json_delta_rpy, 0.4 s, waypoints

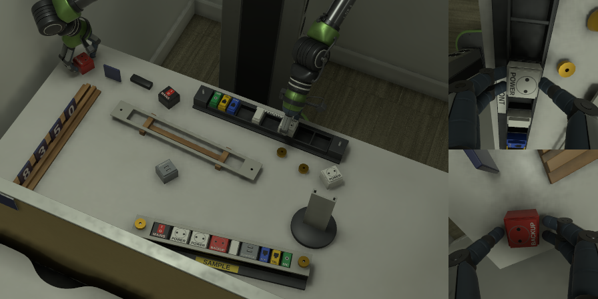R 209 -467 34, 0 0 -100, 87 -50 0, 53, tips 0 -36 145, 12 34 146, -12 34 147. L 246 173 49, -1 -2 -100, 99 -11 0, 40, tips 0 29 145, 12 -28 147, -12 -28 146. Base. Camera 1329 262 1543, -53 -13 -84, -30 95 4

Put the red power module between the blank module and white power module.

{"right": {"position": {"x": -0.2, "y": 0.3, "z": -0.2}, "thumb": {"thumb_x": 0.0, "thumb_y": -0.2, "thumb_z": -0.1}, "index": {"index_x": 0.0, "index_y": 0.2, "index_z": 0.0}, "middle": {"middle_x": 0.0, "middle_y": 0.3, "middle_z": 0.0}}, "left": {"position": {"x": 0.4, "y": -0.3, "z": -6.2}, "grip": 0.20, "thumb": {"thumb_x": 0.0, "thumb_y": -14.2, "thumb_z": -3.8}, "index": {"index_x": 0.0, "index_y": 12.9, "index_z": -3.0}, "middle": {"middle_x": 0.0, "middle_y": 11.9, "middle_z": -3.0}}, "base": {"forward": 0.1, "left": 0.0, "turn_left": 0.0}}
